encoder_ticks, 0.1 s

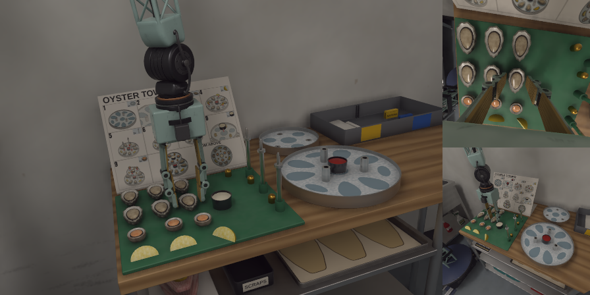R joints -35 47 125 0 8 -55, 528 352 45, -1 -1 -100, 100 -1 -1, 59. Torso joints 222. Base. Camera 400 -472 505, 25 89 -38, 95 -31 -9
1647,2579,3475,2050,2144,1426,59,222,0,0,2048

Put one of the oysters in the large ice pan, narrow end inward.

1649,2583,3480,2063,2130,1412,59,222,0,0,2048
